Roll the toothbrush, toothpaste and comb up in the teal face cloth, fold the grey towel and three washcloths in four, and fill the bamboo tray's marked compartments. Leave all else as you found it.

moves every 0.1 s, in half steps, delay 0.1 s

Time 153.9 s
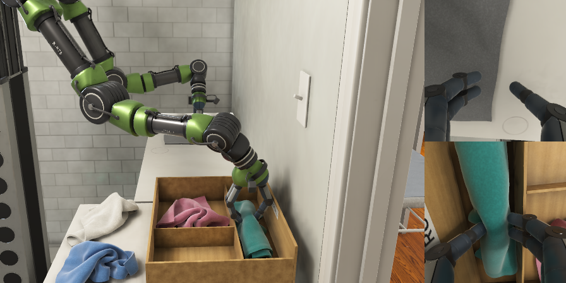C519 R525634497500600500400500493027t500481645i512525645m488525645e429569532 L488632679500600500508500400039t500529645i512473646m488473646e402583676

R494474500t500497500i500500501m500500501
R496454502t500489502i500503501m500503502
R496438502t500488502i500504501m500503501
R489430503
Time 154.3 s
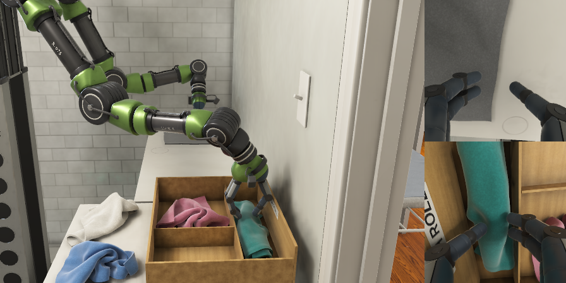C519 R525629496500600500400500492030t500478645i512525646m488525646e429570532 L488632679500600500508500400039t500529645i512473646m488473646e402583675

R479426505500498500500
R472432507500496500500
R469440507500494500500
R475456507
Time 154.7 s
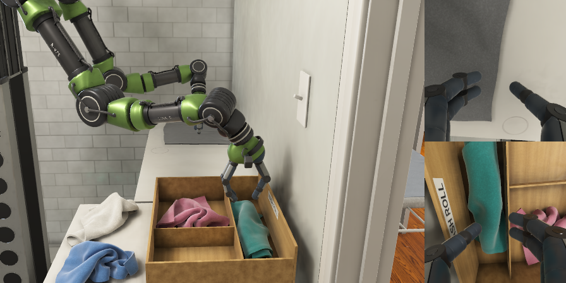C519 R522618497500600499400500491038t500472646i512527647m488527646e427571532 L488632679500600500508500400039t500529645i512473646m488473646e403583676

R483474504
hold
hold
hold
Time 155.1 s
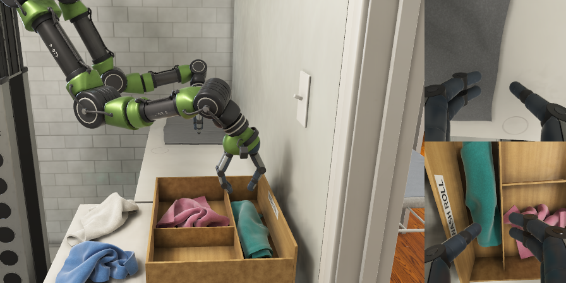C519 R519613498500600500401500489038t500472646i512527647m488527646e425573533 L488632679500600500508500400039t500529645i512473646m488473646e403583676

R488498519500494500500m500501500 L499498501i500499500m500499500
R478496539500488500500 L500498503
R469498558500482500500
R465498568500480500500 L502500504
R463498574500478500500 L503500503
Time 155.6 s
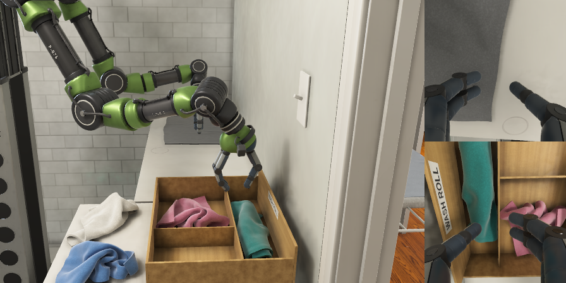C519 R517613503500600500401500484038t500472646i512527647m488527646e422575535 L488632679500600500508500400039t500529645i512472646m488473646e403583676

R461496578500476500500 L504500504
R459498584501474501500 L504498504
R458498588501474501500 L504498504
R455498594501472501500 L506498503
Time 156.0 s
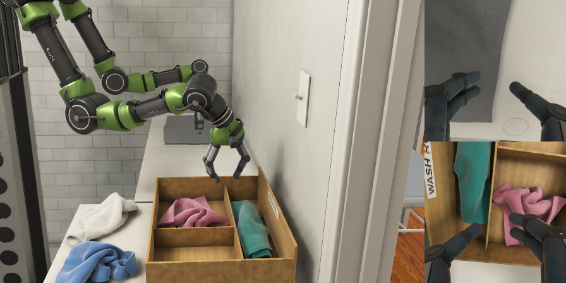C519 R511613516500600499405500470038t500472646i512527647m488527646e416580541 L489632680500600500508500400039t500529645i512472646m488473646e404582676

R454498599500472500500 L506500503
R454498604500470500500 L507500504
R453500608501470501500 L507500504
R454500610501468501500 L509500502
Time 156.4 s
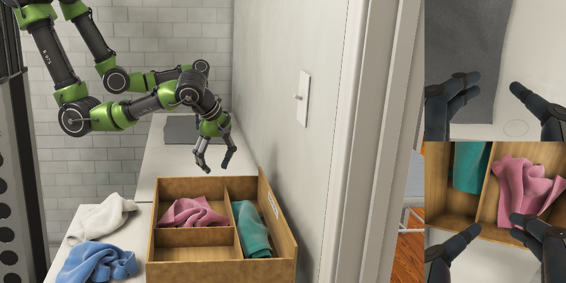C519 R503613532500600499411500455038t500472646i512527647m488527646e408584547 L490632680500600500508500400039t500529645i512472646m488473646e405582676

R454500613501468501500 L510500501
R455502618503466500500 L510500501
R455504621503466500500 L510500501
R454508623501466499500 L511502502
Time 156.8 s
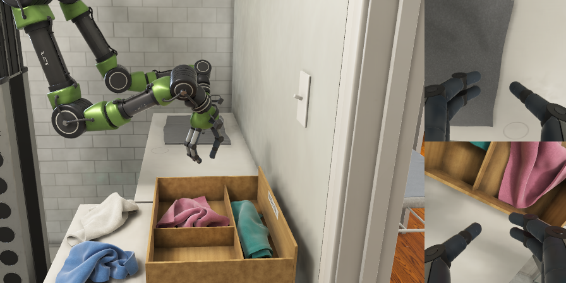C519 R495613552500600499421500438038t500472646i512527647m488527646e401587553 L492633681500600500508500400039t500529645i512472646m488473646e407581677

R455512624501464499500 L513502501
R454514625504464498500 L513502501
R455516627504464498500 L516502501
R457518628504464498500 L516502501
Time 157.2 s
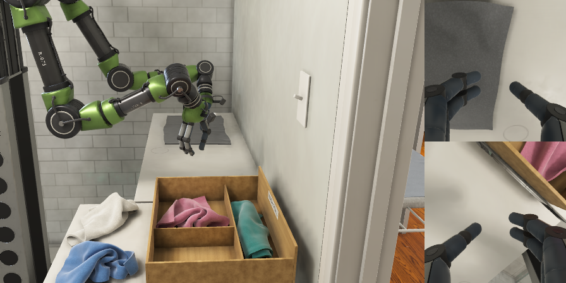C519 R488615573501600500436501423038t500472646i512527647m488527646e394588557 L494633681500600500508500400039t500529645i512472646m488473646e409580677

R458520629504464498500 L516504501
R458522629504464498500 L516504501
R458524629504466498500 L517504502
R461524629504466498500 L517504502
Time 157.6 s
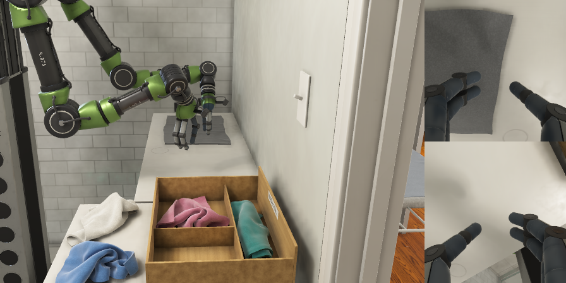C519 R480619598502600502456503410038t500472646i512527647m488527646e391589561 L498634681500600500508500400039t500529645i512472646m488473646e413578678

R464524629504468501500 L516504501
R466524626504470501500 L516504501
R468522625504472501500 L516504501
R471522625504474498500 L514506499
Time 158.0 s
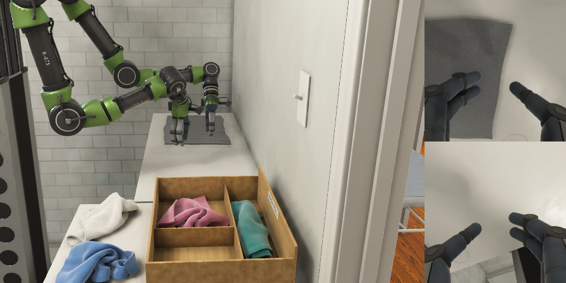C519 R474623618501600503472503404038t500472646i512527647m488527646e392588564 L501635682500600500508500400039t500529645i512472646m488473646e415576678

R472520623503474500500 L514504499
R473518624503474500500 L517504499
R475516623503476500500 L516504501
R476518622503476500500 L514506499
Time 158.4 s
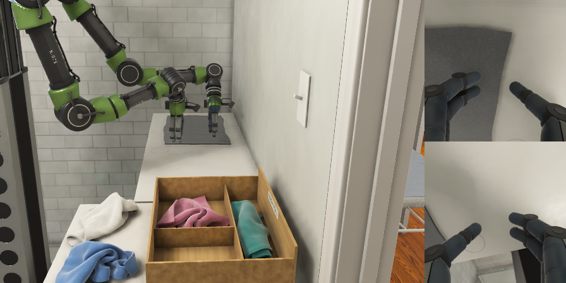C519 R470627639501600504487504401038t500472646i512527647m488527646e397586571 L504636682500600500508500400039t500529645i512472646m488473646e418574679

R477518617503478500500 L514506499
R478520610503480500500 L514506499
R481520599503484500500 L513506498
R484522589501488499500 L511508499
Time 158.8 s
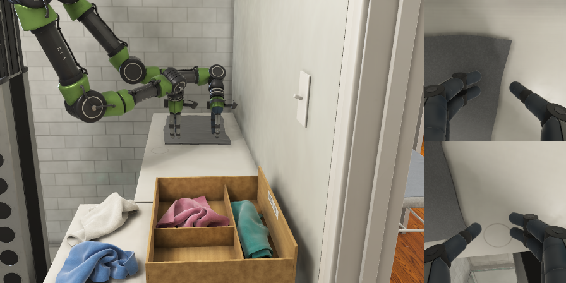C519 R466630660500600505501505400038t500472646i512527647m488527646e402583581 L506638682500600500508500400039t500529645i512472646m488473646e421572680

R487524577501490499500 L510508498
R490528564 L507512498
R493534553 L507514498
R495542541 L506518500
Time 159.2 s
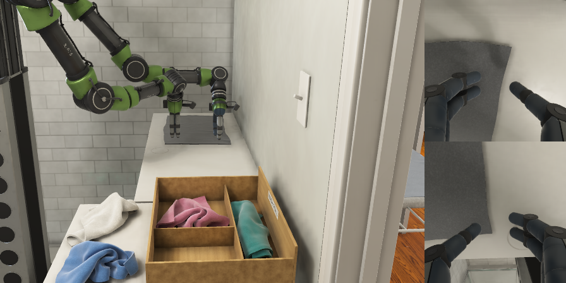C519 R464635674500600505507505400038t500472646i512527647m488527646e406578590 L508640682500600500508500400039t500529645i512472646m488473646e424570680

R496548531 L503522500
R497536519 L500516500
hold
R497504500
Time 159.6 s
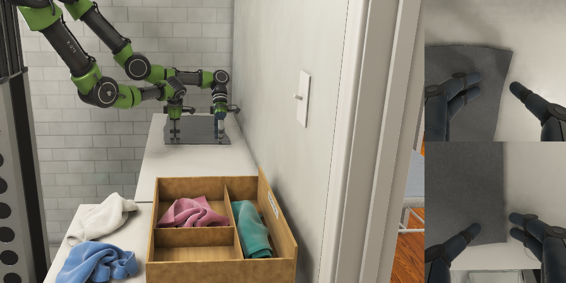C519 R463643681500600505507505400038t500472646i512527647m488527646e409575595 L509643683500600500508500400039t500529645i512472646m488473646e426569680

hold
hold
hold
hold
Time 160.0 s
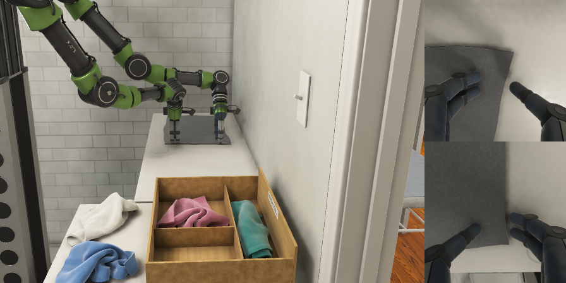C519 R463643681500600506507506400038t500472646i512527647m488527646e409575595 L510643683500600500508500400039t500529645i512472646m488473646e426569681

hold
R500498497
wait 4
R497500497 L499500499
R497502497 L499502499
R497504497 L499504499
R499504499 L497504497
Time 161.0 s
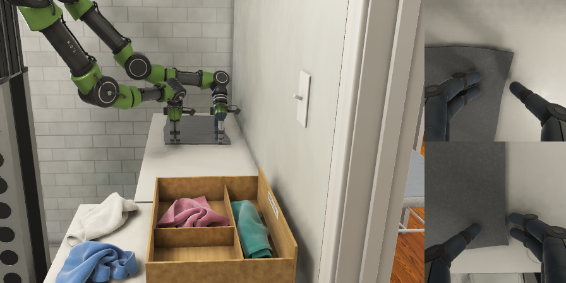C519 R463644681500600506507506400038t500472646i512527647m488527646e409575595 L510644683500600500508500400039t500529645i512472646m488473646e426569681

R499504499 L497504497
R499504499 L497504497
R499504499
R500504497 L499502499
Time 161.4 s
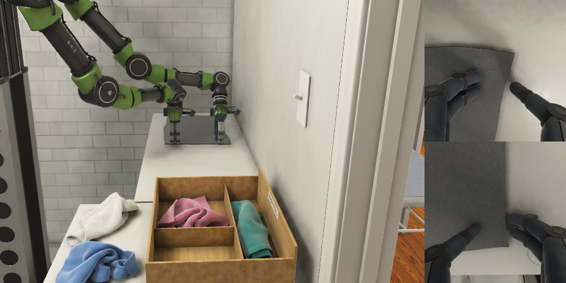C519 R463645681500600506507506400038t500472646i512527647m488527646e409575595 L510645683500600500508500400039t500529645i512472646m488472646e426568681

L499504499
R498504496 L499504499
R497504497 L497506497
R499498499 L497498497
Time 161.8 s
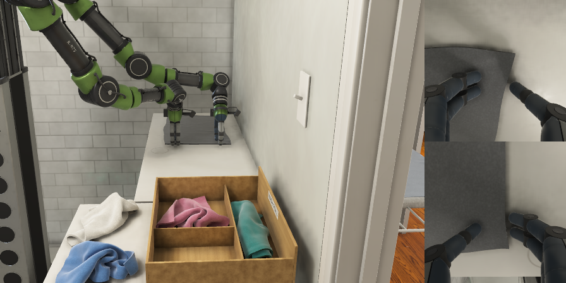C519 R463645681500600506507506400038t500472646i512527647m488527646e409575595 L510645683500600500508500400039t500529645i512473646m488473646e427568681

hold
Rt500499500 Li500500501
hold
Lm500500501
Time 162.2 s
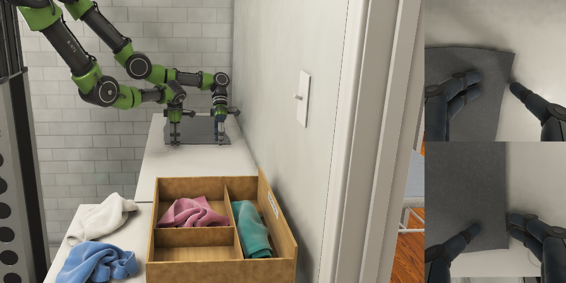C519 R463645681500600506507506400038t500472646i512527647m488527646e409575595 L510645683500600500508500400039t500529645i512472646m488473646e427568681

hold
R497498497
L498500496506502500500
L498500496510502501500
hold
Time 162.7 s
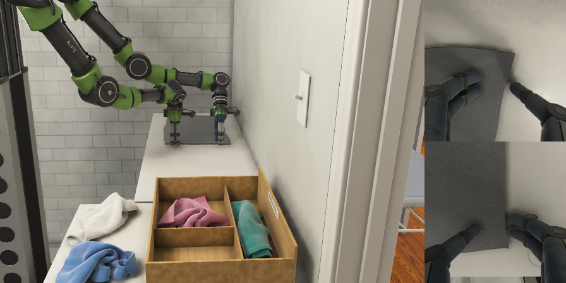C519 R463645681500600506507506400039t500471646i512527647m488527646e409575595 L510645683500600502507502400039t500529645i512472647m488473647e426568680

L498500496506500500500
hold
Li500500499m500500499
hold
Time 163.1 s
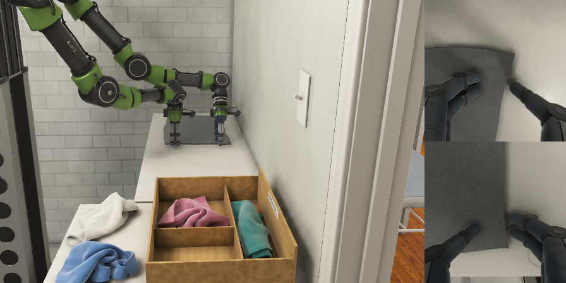C519 R463645681500600506507506400039t500471646i512527647m488527646e409575595 L510645682500600505507505400039t500529645i512472647m488473647e426569679

hold
R499500499 L499500499
R499502499 Li500501500
R499504499 L499502499
R499506499 Lt500500501
L499504499
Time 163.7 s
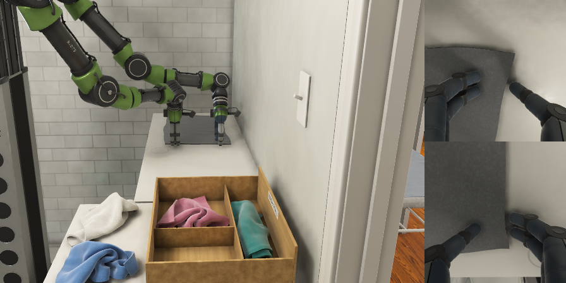C519 R463646681500600506507506400039t500471646i512527646m488528646e409575595 L510646682500600505507505400039t500528645i512472646m488472646e426569679

Rt500501500 Li500501501
L497504500m500500501
Rm500500501
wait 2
Rt500505500i500496501m500495501 Lt500495500i500506500m500506500
R497504500i500496500m500495500 L497504503
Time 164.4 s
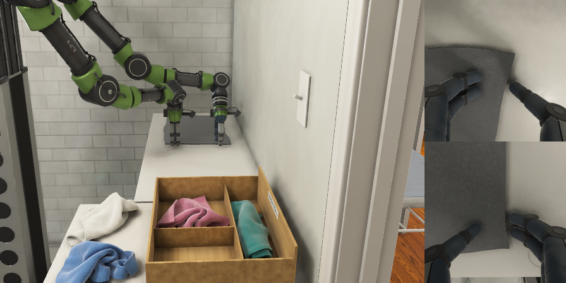C519 R463646681500600505507505400039t500472646i512528646m488528646e409575596 L510645682500600505507505400038t500528646i512473647m488473647e426568679

R497504503t500505500i500495500 Lt500495500i500506500m500506500
R497504506t500505500i500494500m500494500 L497504506t500495500i500506500m500506500
R497504506t500505500 L496504507t500495500i500506500m500506500
R497504506t500505500i500495500m500495500 L496504507t500495500i500506500m500506500
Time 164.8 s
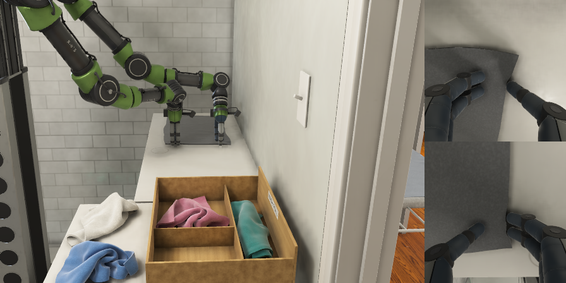C519 R463646682500600505507505400027t500478646i512523647m488523647e410574596 L510645683500600505507505400027t500523646i512479647m488479647e427568680

R497504506t500505500i500495500m500495500 L496504507t500495500i500506500m500506500
R497504506t500505500i500495500m500495500 L497504506t500495500i500506500m500506500
R497504506t500505500i500495500m500495500 L496504504t500495500i500506500m500506500
R496504504t500505500i500495500m500495500 L496504504t500495500i500506500m500506500
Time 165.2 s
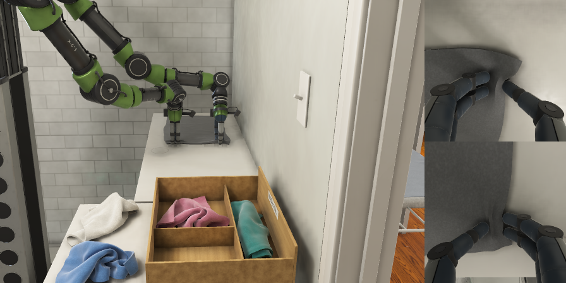C519 R463646683500600506507506400018t500483646i512518647m488518647e410574597 L510645685500600505507505400016t500518646i512485647m488485647e427568680

R496504504t500505500i500495500m500495500 L496504504t500495500i500506500m500506500
R497504503t500505500i500495500m500495500 L496504504t500495500i500506500m500506500
R497504503t500505500i500494500m500495500 L496504504t500495500i500506500m500506500
R497506503t500505500i500494500m500495500 L496504504t500494500i500506500m500506500
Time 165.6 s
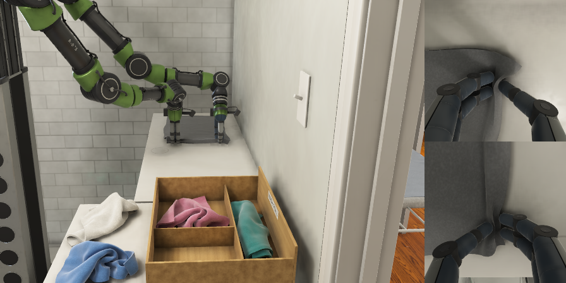C519 R463646684500600506507506400008t500488645i512514647m488513647e410573598 L510645686500600505507505400005t500512646i512490647m488490647e427568681

R496506504t500505500i500494500m500494500 Lt500493499i500506499m500506499
Rt500501500i500493500m500494500 L496504502t500498499i500507499m500507499
R497506500t500499500i500493499m500493499 Lt500489496i500508497m500508497
Ri500492499m500492499 Lt500477488i500517491m500517491
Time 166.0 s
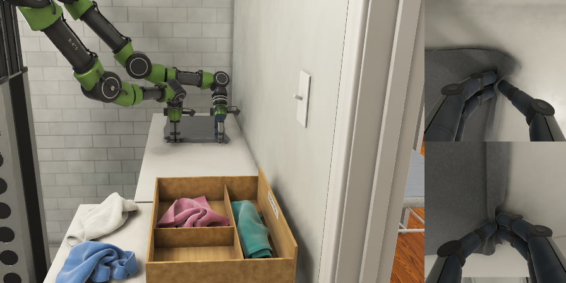C519 R463645685500600506507506400001t500492646i512510648m488510648e411572599 L510645687500600505507505400002t500512647i512493648m488493648e427568681

R497506500i500492499m500492499 Lt500467480i500525486m500525486
Rt500508496i500492496m500492496 Lt500465477i500527484m500526484
Rt500521489i500483491m500484491 Lt500466478i500526485
Rt500532481i500475485m500476485
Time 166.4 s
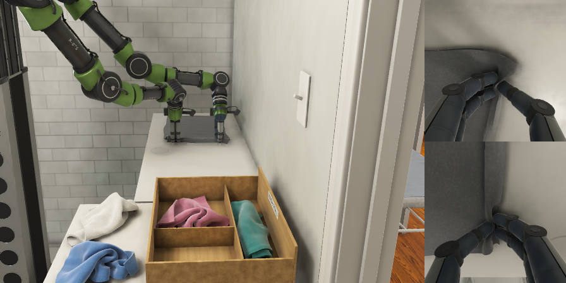C519 R463645685500600506507506400000t500489646i512506648m488506648e411572599 L509645687500600505507505400000t500510646i512495647m488495647e427568681

Rt500533479i500474484m500475485 L497504497m500525485
R496502496t500532480
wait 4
L497502497
R495492493 L497492494497500500500
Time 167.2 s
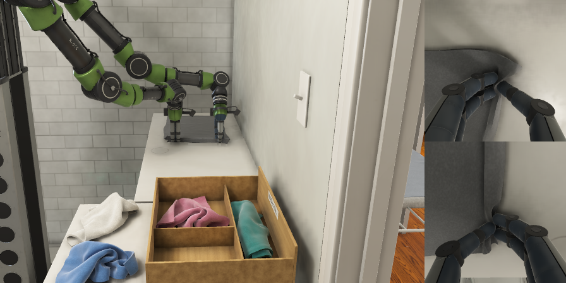C519 R463646685500600506507506400000t500492645i512505647m488504646e411572599 L509645687500600505507505400000t500510646i512495647m488495647e427568681

R497480489 L498480490494500500500
R498466482 L499466483493500499500
R499456477 L499454477493500499500
R499452472 L500450473
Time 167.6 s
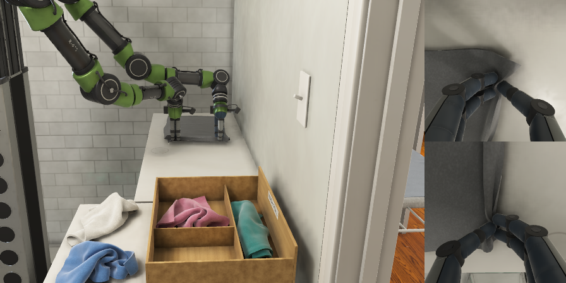C519 R463642684500600506507506400000t500492645i512505647m488504646e410574597 L510642685500600502507502400000t500510646i512495647m488495647e426569681

R499452472 L499450472496500499500
R499458472 L500456473
R500464476 L500464476
R499476483 L499476483
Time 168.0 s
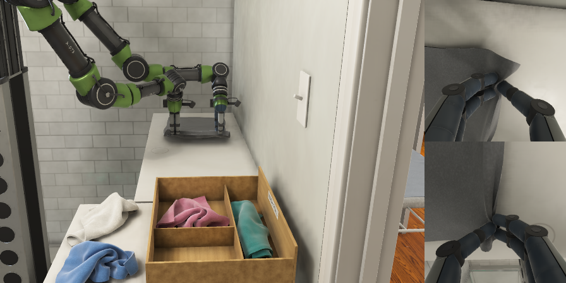C519 R463634679500600506507506400000t500492645i512505647m488504646e408576593 L510634681501600500507500400000t500510646i512495647m488495647e424570679

R498488490 L498488490
hold
hold
hold
R499490483 L501490482
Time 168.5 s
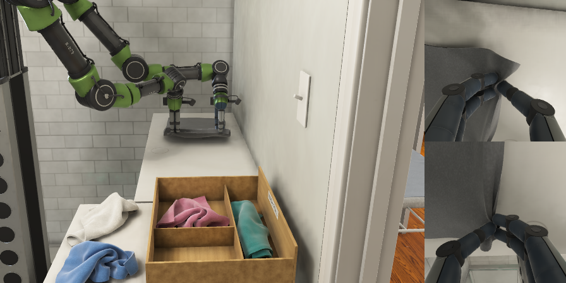C519 R463632678500600506507506400000t500492645i512505647m488504646e407577592 L510632679500600500507500400000t500510646i512495647m488495647e424571679

R501482466 L501482466
R502476448 L502474448
R501472436 L501470436
R502468429 L502468429
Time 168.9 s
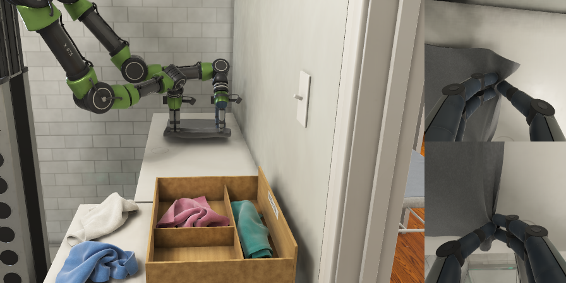C519 R464630672500600506507506400000t500492645i512505647m488504646e406579589 L510630674501600500507500400000t500510646i512495647m488495647e423571677

R503466425 L502466423
R503464419 L503464419500498500500
R503462413499500501500 L504462415
R503462408 L504462409
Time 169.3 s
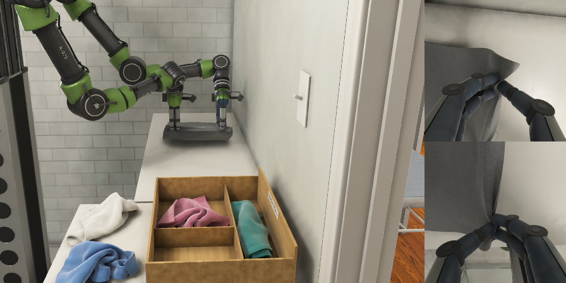C519 R465624659500600506507506400000t500492645i512505647m488504646e403582582 L511624661500600500507500400000t500510646i512495647m488495647e423572672

R505462405 L505460405
R505462402 L504460401
R505462402t500530481 L504460401
R505464402 L504462401
